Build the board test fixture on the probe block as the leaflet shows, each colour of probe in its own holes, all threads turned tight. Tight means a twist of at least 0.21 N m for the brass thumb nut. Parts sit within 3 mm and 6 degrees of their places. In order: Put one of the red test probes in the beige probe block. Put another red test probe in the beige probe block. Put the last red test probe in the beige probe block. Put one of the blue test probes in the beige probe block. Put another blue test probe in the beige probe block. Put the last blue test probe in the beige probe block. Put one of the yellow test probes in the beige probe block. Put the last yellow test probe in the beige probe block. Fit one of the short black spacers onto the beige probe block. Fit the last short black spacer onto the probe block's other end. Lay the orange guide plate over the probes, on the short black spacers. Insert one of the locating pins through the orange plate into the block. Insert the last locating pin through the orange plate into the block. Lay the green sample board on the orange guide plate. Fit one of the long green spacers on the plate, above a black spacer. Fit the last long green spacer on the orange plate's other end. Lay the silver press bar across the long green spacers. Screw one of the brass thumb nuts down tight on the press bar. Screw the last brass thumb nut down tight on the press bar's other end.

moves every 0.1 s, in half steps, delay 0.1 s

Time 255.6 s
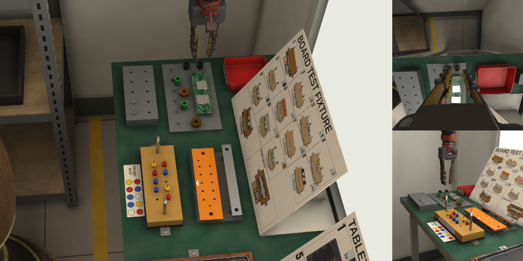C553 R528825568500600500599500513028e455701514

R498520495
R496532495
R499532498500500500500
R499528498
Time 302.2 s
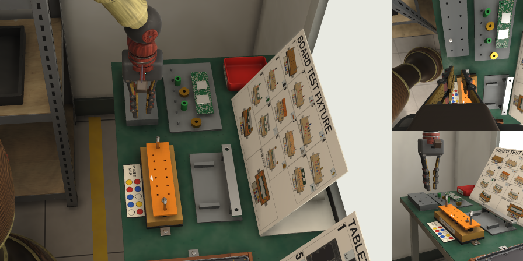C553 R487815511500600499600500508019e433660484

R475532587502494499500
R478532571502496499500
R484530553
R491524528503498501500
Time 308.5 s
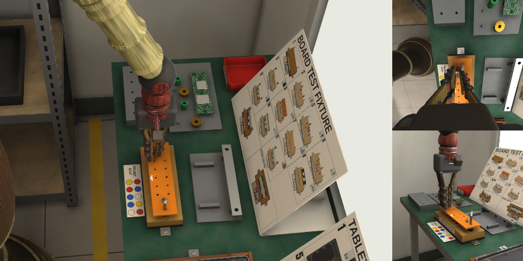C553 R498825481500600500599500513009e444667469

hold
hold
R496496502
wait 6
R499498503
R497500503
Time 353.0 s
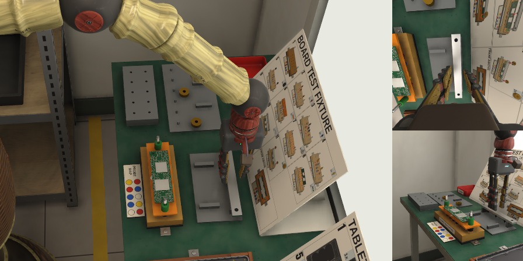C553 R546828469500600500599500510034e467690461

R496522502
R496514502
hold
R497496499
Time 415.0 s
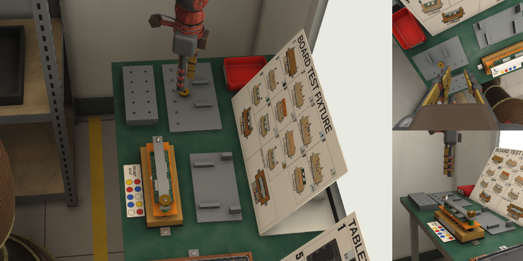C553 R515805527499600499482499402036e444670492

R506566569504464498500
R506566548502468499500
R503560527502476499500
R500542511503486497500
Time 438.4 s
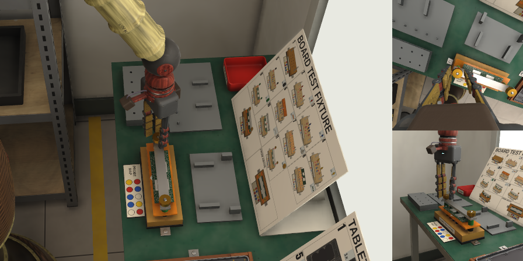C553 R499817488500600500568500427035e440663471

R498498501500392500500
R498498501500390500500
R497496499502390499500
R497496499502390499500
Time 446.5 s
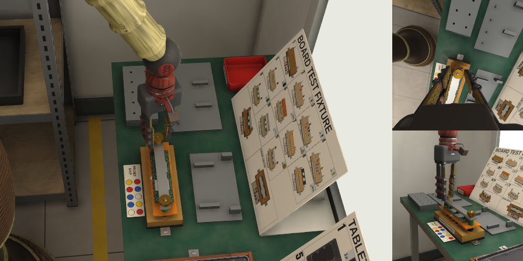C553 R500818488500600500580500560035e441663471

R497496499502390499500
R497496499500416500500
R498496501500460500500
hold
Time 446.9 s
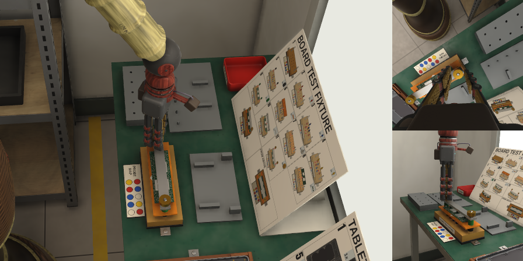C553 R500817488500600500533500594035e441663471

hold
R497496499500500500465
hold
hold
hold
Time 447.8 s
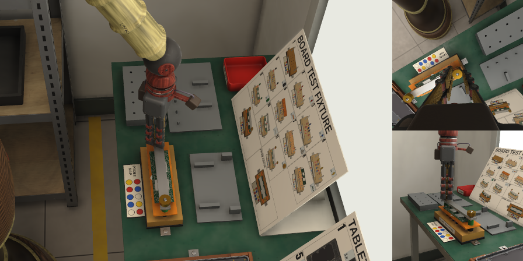C553 R500817488500600500533500595025e441663471

R497496497500524500500
R497498497500566500500
R497498497498592501500
R497498497498602501500
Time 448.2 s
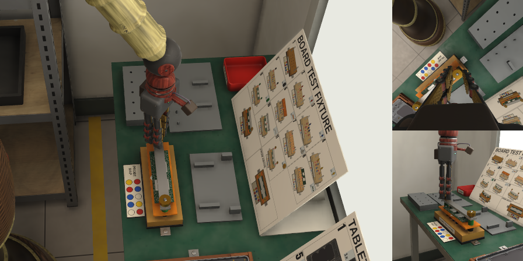C553 R500817488500600501568500573025e441663471

R497498497498604501500
R495498498498602501500
R495496498498602501500
R495496498498604501500
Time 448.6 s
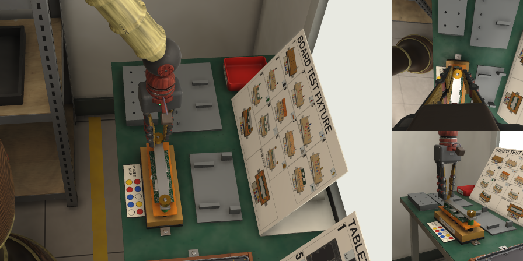C553 R500818488501600501600499505025e440663471

R495498498498604501500
R495498498498602501500
R495498498498602501500
R495498498500604500500
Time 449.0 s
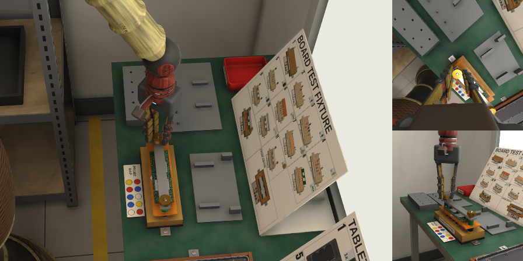C553 R500818488501600500575500434025e441663471

R496498500500604500500
R496496500499604503500
R496496500499602503500
R496496500500602500500
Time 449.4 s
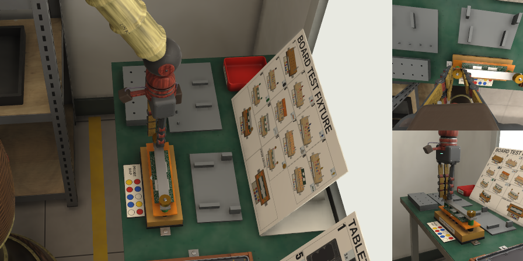C553 R500818488500600500506500400025e441663471

R496496500499602498500
R496496500500602500500
R496498502500602500500
R496498502498602501500
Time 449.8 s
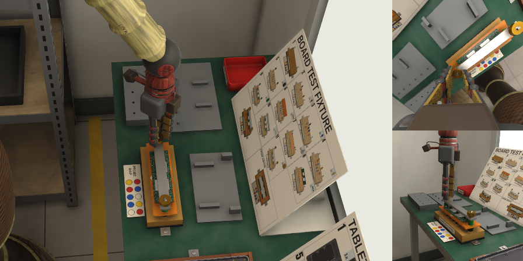C553 R500818488500600500434501425025e441663471

R496498502498602501500
R498498501500602500500
R498498501500602500500
R498498501500602500500
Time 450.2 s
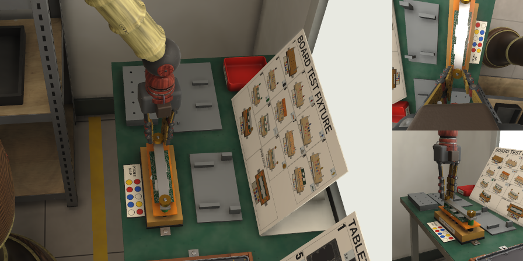C553 R500818488500600500400500492025e441663471

R498498501498602501500
R497498499498602501500
R497498499500602500500
R497498499500602500500
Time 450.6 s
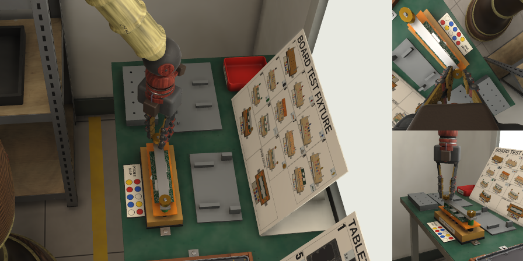C553 R499818488500600500424500565025e441663471

R497498499500578500500
R497496499500538500500
hold
hold
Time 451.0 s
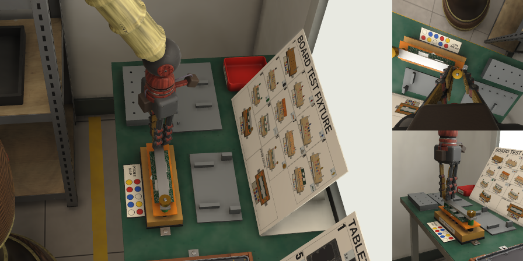C553 R500818488500600501452500587025e441663471

R497496499500500500510
hold
hold
hold
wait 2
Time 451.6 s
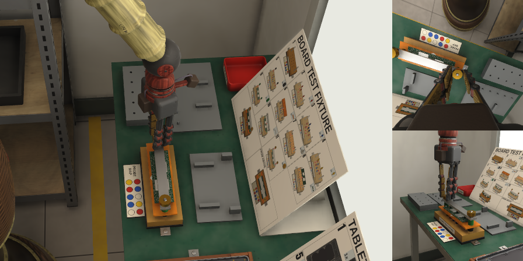C553 R499818488500600501452499588035e441663471

R498498501500492500500
R498498501500452500500
R497496499500412500500
R497496499500394500500
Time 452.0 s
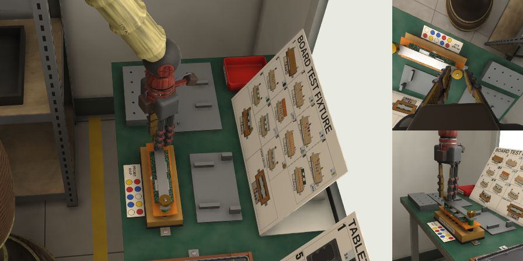C553 R499818488500600500431500573035e441663471

R498496501502390499500
R498496501502390499500
R497496499500392500500
R497498499500390500500
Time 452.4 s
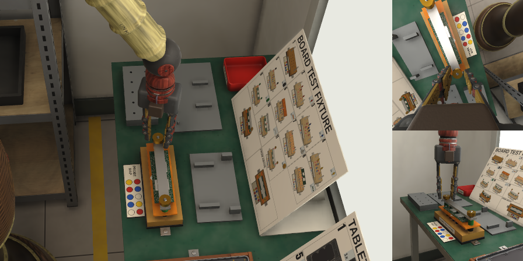C553 R499818488500600500400500499035e441663471

R498498501502390499500
R498496501502392499500
R497496499500392500500
R497496499500390500500
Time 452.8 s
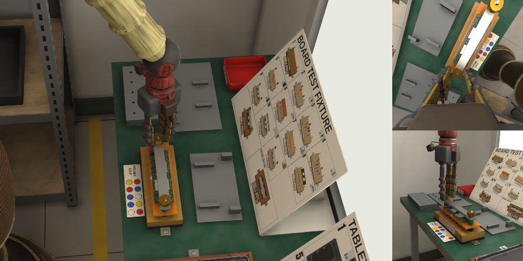C553 R500818488500600500434500425035e441663471

R497496499500390500500
R497496499502390499500
R498498501502390499500
R498498501500390500500
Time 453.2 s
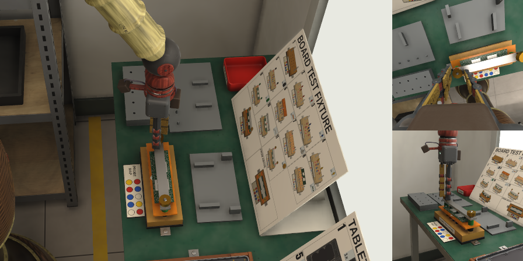C553 R499818488500600501512500401035e441663471

R497496499500390500500
R497496499500392500500
R498496501500392500500
R498498501500390500500
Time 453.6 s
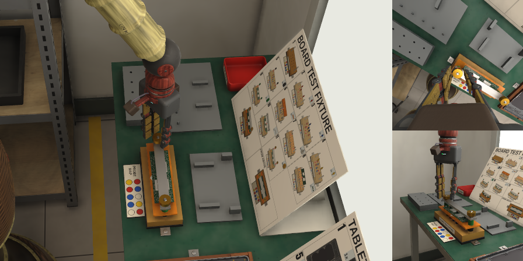C553 R499818488500600500581500442035e441663471

R500496500502390499500
R497496499502390499500
R497496499500390500500
R497498499500390500500
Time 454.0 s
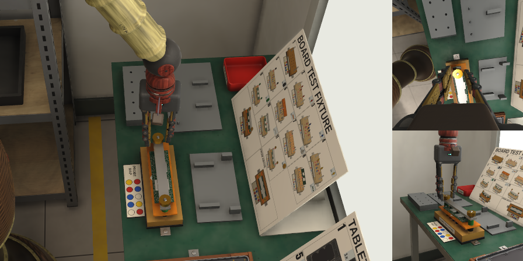C553 R499818488500600500598500522035e441663471

R498498501502392499500
R498496501502392499500
R498496501500398500500
R497496499500436500500
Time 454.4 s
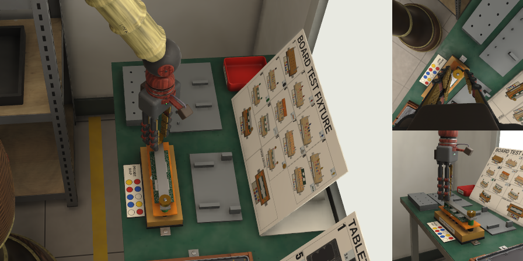C553 R500818488500600500550500586035e441663471

R497496499500478500500
hold
R498496501500500500465
hold
hold
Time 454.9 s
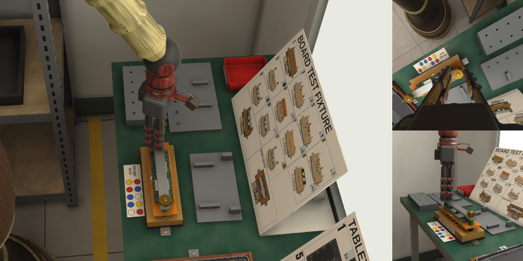C553 R500818488500600500533500594035e441663471

hold
hold
hold
R497498497500508500500
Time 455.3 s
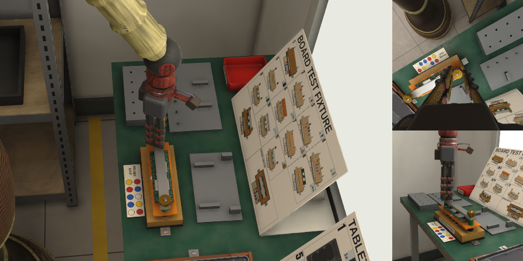C553 R500818488500600500533500594026e441663471

R497498497499548498500
R497498497499588498500
R497498497500606500500
R497496497500610500500
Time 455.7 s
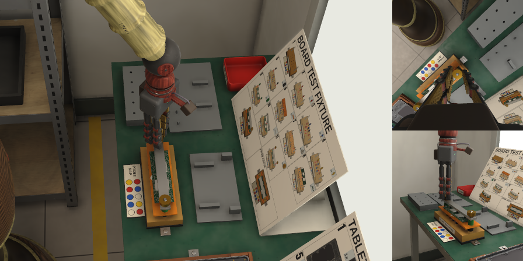C553 R500818488501600500570499571025e441663471

R495496498498612501500
R495498498498612501500
R495498498500610500500
R495498498500610500500
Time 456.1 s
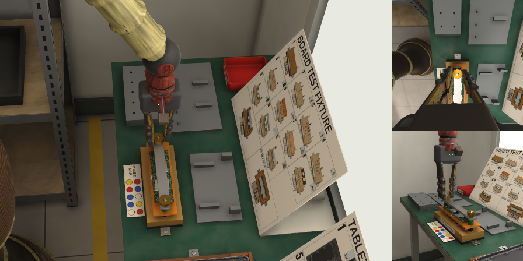C553 R500818488501600500600499495025e441663471

R495496498499612503500
R496496500499612503500
R496496500500610500500
R496496500500610500500
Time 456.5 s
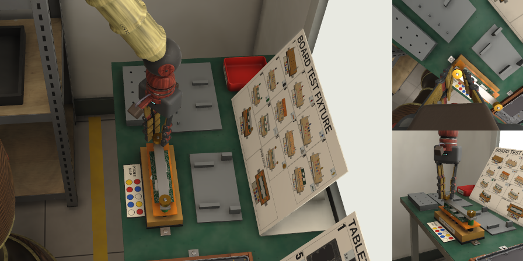C553 R500818488500600500563500423025e441663471

R496496500500612500500
R496496500498610501500
R496496500498610501500
R496496500500610500500
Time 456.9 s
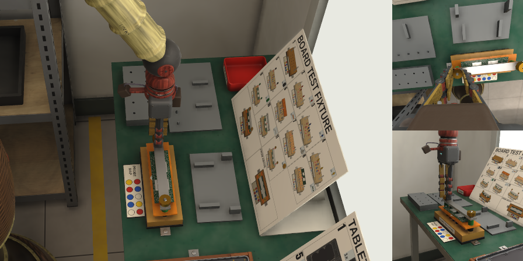C553 R500818488500600500485500401025e441663471

R496496502500610500500
R496496502500608500500
R498496501498608501500
R498496501498610501500
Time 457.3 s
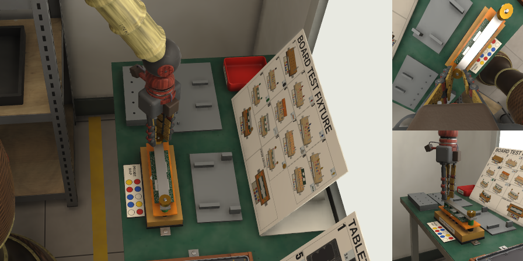C553 R500818488500600500417500445025e441663471

R498498501500610500500
R497496499500610500500
R497496499497610499500
R497498499497610499500
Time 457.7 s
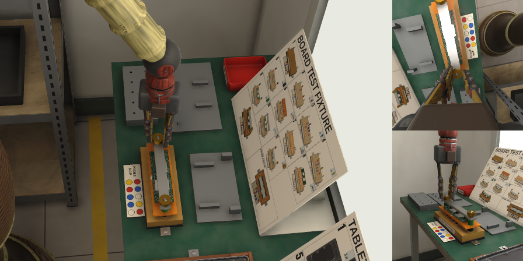C553 R500818488500600501403500525026e441663471

R497498497498610501500
R495498498500604500500
R495498498500566500500
R495498498500526500500
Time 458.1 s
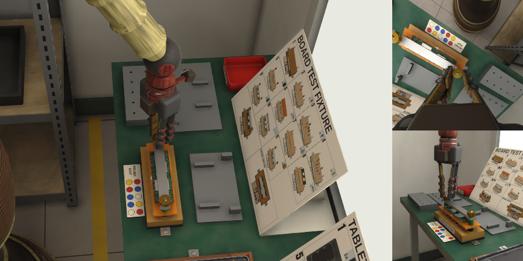C553 R500818488500600500447500585027e441663471

hold
hold
R497496499500500500510
hold
hold
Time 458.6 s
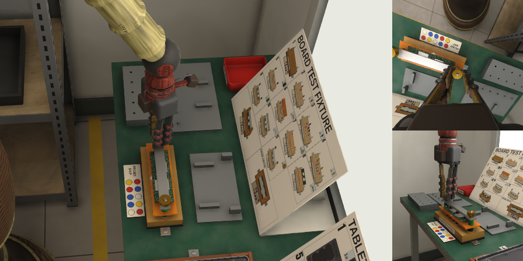C553 R499818488500600500451500587025e441663471

Re516502506
hold
hold
R498498501500492500500
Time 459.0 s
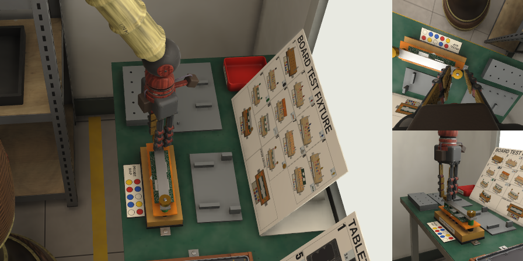C553 R499818488500600500451500587035e441663471

R497498499500456500500
R497496499500418500500
R498496501500400500500
R498496501500398500500
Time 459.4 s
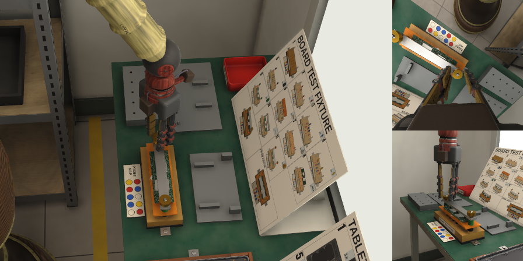C553 R500818488500600500420500559035e441663471

R497498499502398499500
R497498499502398499500
R497496499500396500500
R498496501500404500500
